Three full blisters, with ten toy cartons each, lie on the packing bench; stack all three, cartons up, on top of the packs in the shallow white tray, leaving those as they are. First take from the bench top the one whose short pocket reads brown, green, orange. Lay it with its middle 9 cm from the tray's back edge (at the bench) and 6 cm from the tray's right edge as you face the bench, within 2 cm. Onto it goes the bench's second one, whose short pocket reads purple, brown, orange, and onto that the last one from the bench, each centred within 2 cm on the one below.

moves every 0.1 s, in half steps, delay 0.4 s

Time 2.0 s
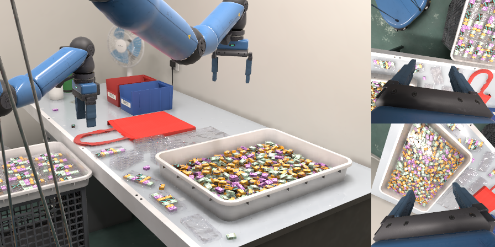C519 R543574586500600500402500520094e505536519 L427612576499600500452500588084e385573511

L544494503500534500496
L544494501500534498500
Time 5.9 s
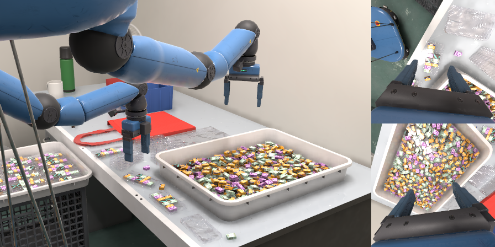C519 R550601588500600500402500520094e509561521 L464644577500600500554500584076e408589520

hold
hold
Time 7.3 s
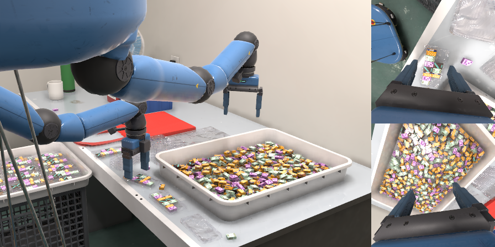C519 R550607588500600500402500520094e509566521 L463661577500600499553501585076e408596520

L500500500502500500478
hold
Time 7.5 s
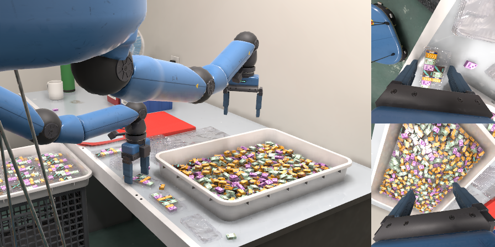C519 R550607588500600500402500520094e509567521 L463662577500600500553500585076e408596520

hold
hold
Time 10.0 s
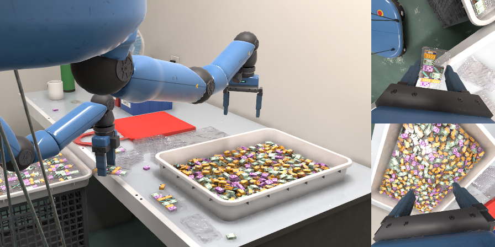C519 R550607588500600500402500520094e509567521 L434654574501600500518500598061e387615511

L430522550500466500500
L431524556502466500500
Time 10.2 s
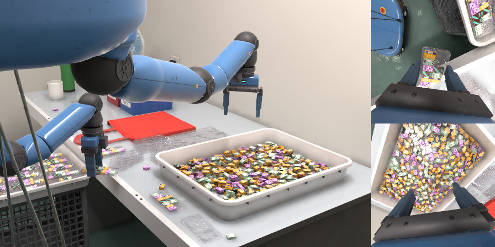C519 R550607588500600500402500520094e509567521 L422656578501600499501501600061e383616511

L434526561502466500500
L438528565500466500500
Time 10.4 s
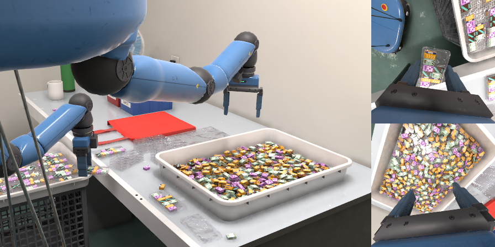C519 R550607588500600500402500520094e509567521 L416658581500600499491501600061e379617512

L442526568500468500500
L451524561502472502500
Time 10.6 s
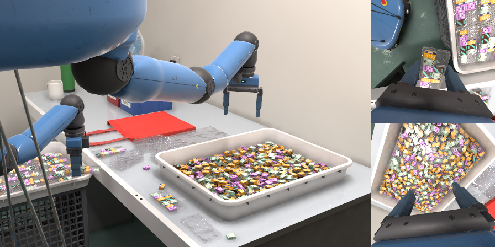C519 R550607588500600500402500520094e509567521 L406661588501600499474501597061e377615515

L460518550502476502500
L474512533502484500500
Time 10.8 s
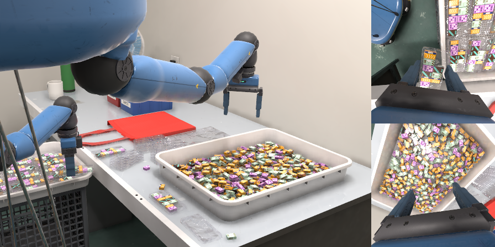C519 R550607588500600500402500520094e509567521 L401664594501600499465501594061e375613520

L486506518502492500500
L495502507
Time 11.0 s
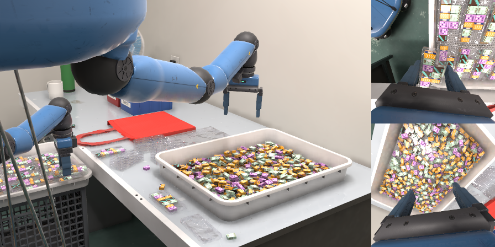C519 R550607588500600500402500520094e509567521 L395667601501600499454501589061e373609526

L498500502500498500500
hold
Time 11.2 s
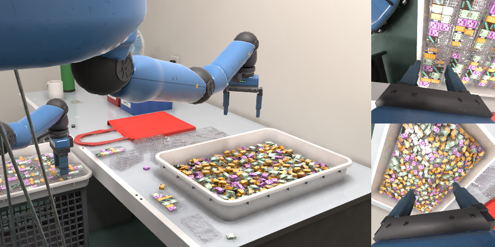C519 R550607588500600500402500520094e509567521 L391669606500600499446501584061e372606529

L500498500
hold
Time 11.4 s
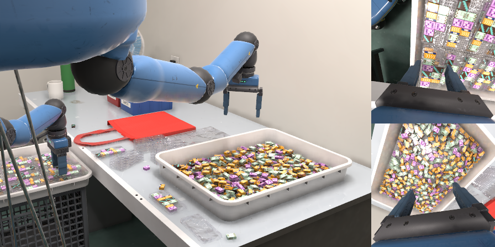C519 R550607588500600500402500520094e509567521 L389670608500600500444500583061e372605530

hold
L498512504
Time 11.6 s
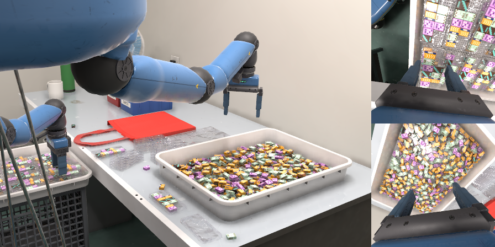C519 R550607588500600500402500520094e509567521 L389670608500600500444500583061e372605530

L495524505502502500500
L497530506
L500532502
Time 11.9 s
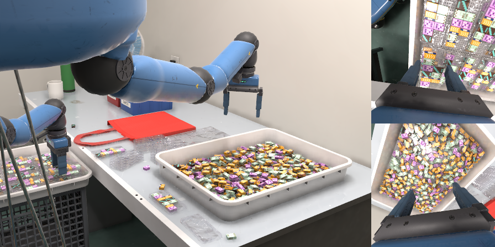C519 R550607588500600500402500520094e509567521 L389670608500600500444500583061e372605530

L500526500
L500518500500500500510
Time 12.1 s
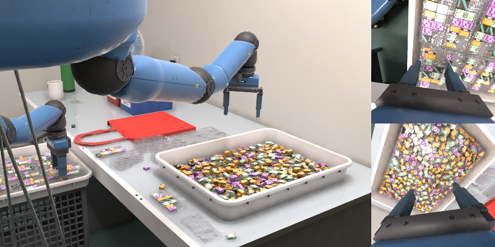C519 R550607588500600500402500520094e509567521 L389673609500600500445500583061e372604531

L500508500500500500508
hold
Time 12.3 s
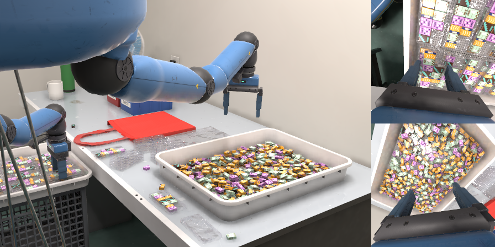C519 R550607588500600500402500520094e509567521 L389677609500600500445500583061e372603532

hold
hold
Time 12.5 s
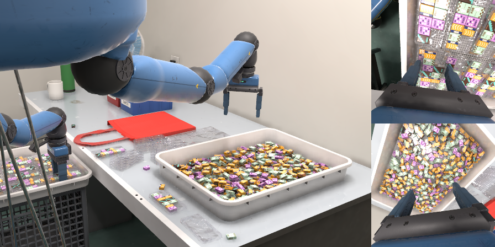C519 R550607588500600500402500520094e509567521 L389679609500600500445500583061e372603532

hold
hold
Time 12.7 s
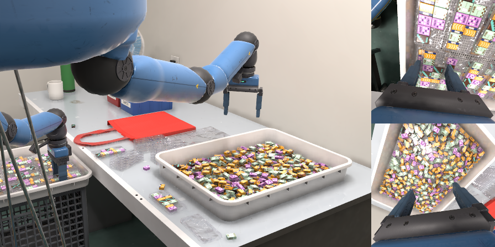C519 R550607588500600500402500520094e509567521 L389679609500600500445500583061e372603533

hold
L500484500
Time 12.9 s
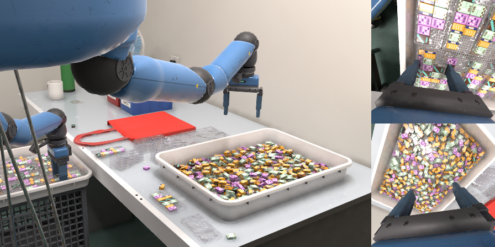C519 R550607588500600500402500520094e509567521 L389679609500600500445500583069e372603532

L506466503500500498500
L528448515507500489500
L553436530512500481503
L572436541517500476500
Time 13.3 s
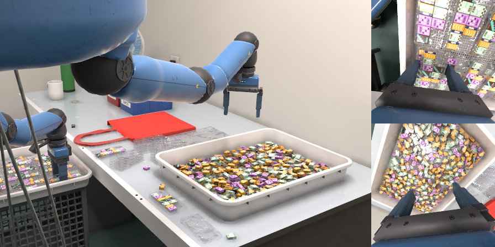C519 R550607588500600500402500520094e509567521 L389677609500600500445500583069e372603532

L585440548520502470504
L587444548520502468500
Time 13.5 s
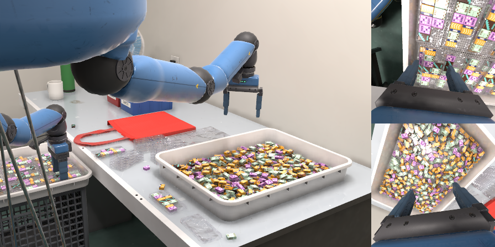C519 R550607588500600500402500520094e509567521 L392672611504600503445500583069e372604531

L583444548520500470500
L574452541517500472500
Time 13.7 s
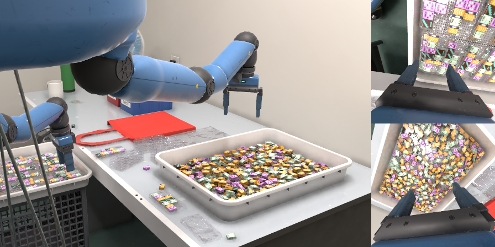C519 R550607588500600500402500520094e509567521 L399665615513599509444500583070e373603532

L562458535515500478500
L540472523510500485500
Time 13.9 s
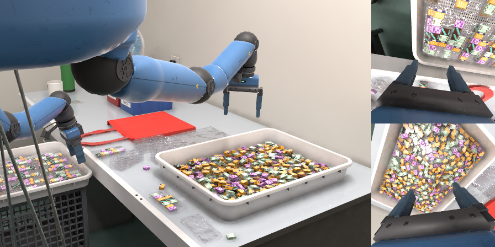C519 R550607588500600500402500520094e509567521 L409658621525596516445500584073e375601534

L523482513507500491500
L511492507505500495500
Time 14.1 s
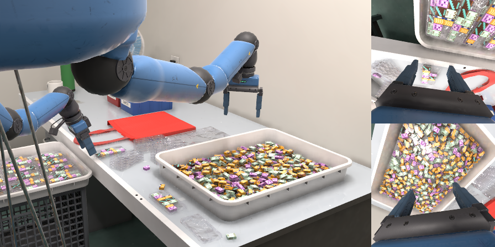C519 R550607588500600500402500520094e509567521 L419652626536590523445500584073e376599535

hold
hold
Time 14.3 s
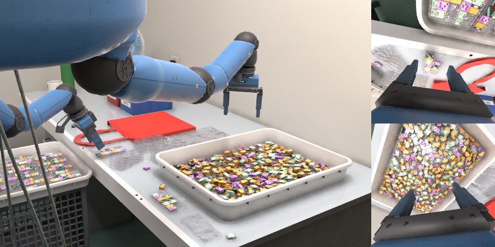C519 R550607588500600500402500520094e509567521 L423650628540588526445500584073e377597536

hold
L502514502
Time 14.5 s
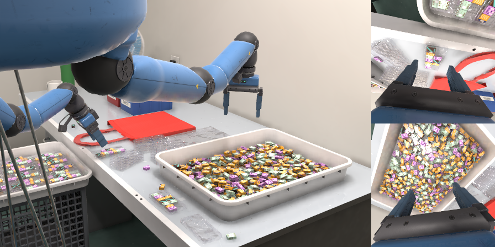C519 R550607588500600500402500520094e509567521 L424649629541587527445500584073e378597536

L502528504500498500500
L502540504
L502546504500498500500
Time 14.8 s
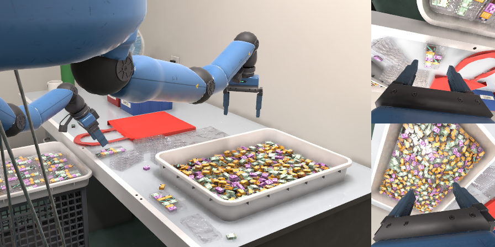C519 R550607588500600500402500520094e509567521 L424649629542587528445500584073e378597536

L500538502
L500524500
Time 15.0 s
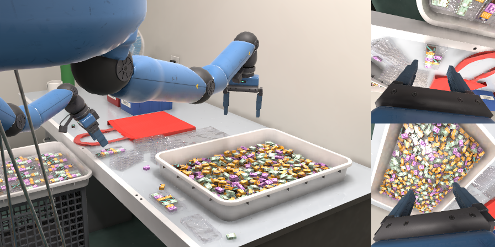C519 R550607588500600500402500520094e509567521 L424652630542587528445500583073e378597537

hold
hold
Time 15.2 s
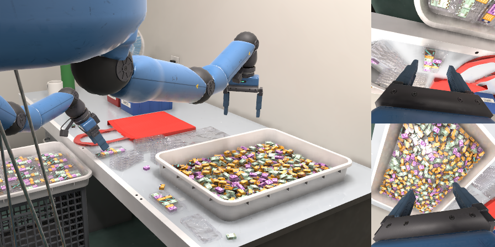C519 R550607588500600500402500520094e509567521 L425656630541587528444500583073e378595538

L500500500500500500481
hold
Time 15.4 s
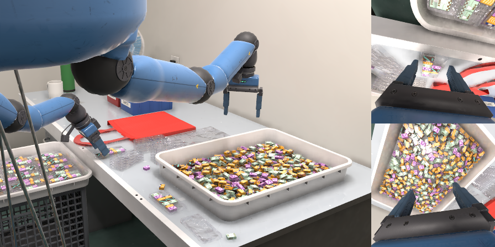C519 R550607588500600500402500520094e509567521 L425660630541587528444500583073e378594538

hold
hold
